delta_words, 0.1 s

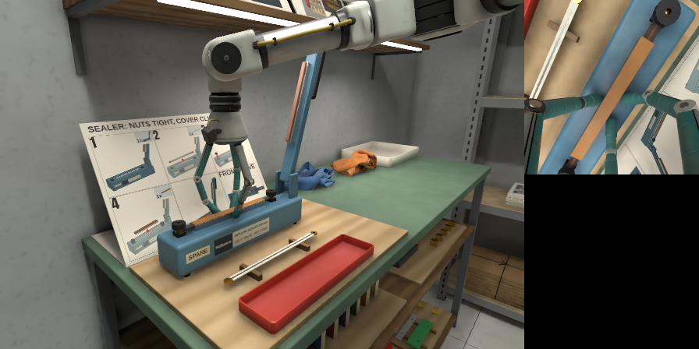R -69 253 613, 0 100 0, -71 0 70, 30, tips 0 -21 199, 19 11 199, -19 10 199. Camera 342, 0 28 96, 100 0 0

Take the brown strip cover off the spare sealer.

R down 2 tipaway 0 close 6t500499500i496498500m504498500
